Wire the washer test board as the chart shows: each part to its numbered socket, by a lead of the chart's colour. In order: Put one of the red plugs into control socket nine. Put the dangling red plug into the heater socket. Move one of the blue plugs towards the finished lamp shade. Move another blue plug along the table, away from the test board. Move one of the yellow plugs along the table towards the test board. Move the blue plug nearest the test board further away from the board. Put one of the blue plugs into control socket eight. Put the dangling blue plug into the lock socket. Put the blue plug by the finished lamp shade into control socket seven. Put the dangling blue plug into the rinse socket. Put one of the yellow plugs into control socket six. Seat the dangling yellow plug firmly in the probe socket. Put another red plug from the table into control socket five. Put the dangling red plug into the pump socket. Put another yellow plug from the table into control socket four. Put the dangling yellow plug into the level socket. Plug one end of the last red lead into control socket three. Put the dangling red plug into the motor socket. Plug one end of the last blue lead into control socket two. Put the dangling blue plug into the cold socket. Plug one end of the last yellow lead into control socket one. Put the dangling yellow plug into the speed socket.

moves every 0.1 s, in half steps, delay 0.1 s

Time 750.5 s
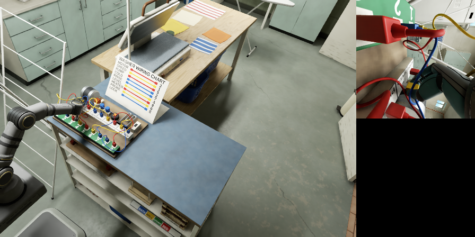C547 R383793537535566566415493552012t512526605i518550606m504552605e355723436

hold
R502500500
R500498500
R498498502
hold
R498502502
hold
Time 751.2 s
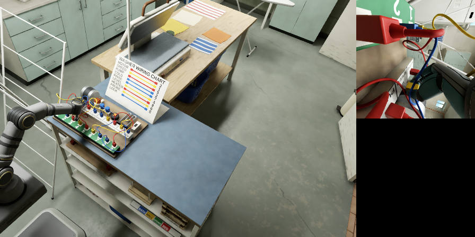C547 R383793537535566566415493552012t512526605i518550606m504552605e355723436

R500504500
R502506500
hold
hold
hold
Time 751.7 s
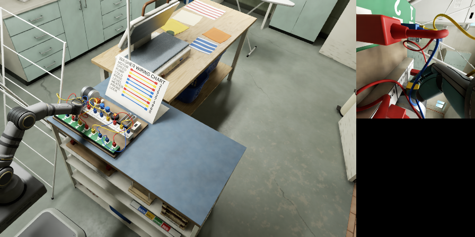C547 R382793538535566566415493552012t512526605i518550606m504552605e355723436

R502504498t503523491i499483493m500493497
R502506498t505533483i498476488m500489495
R504508499t505536481i497474487m500488495
R504510499
R504510499i497474486m501487494
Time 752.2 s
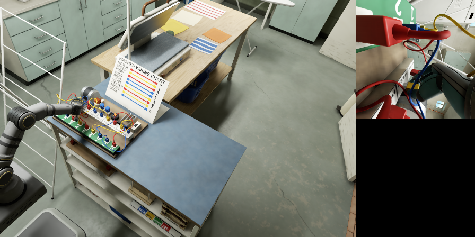C547 R382794537535566566415493552011t511527604i519550606m503552605e355723436

R504510499t507536481i498473486
hold
R506510499
hold
hold
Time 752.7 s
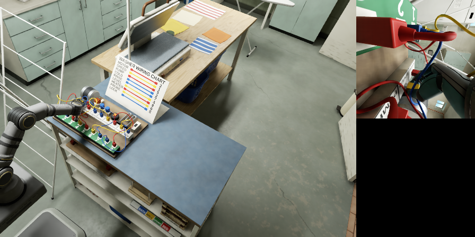C547 R382795537535566567415493552011t511528604i518550606m504552605e355724437

R502502498t506535482i498474487
R502500500t505526488i499481491m500491496
R500498500t503507497i500497497m500500499
Rt502493500i500508499m500507500
Rt501491500i499510499m500508500
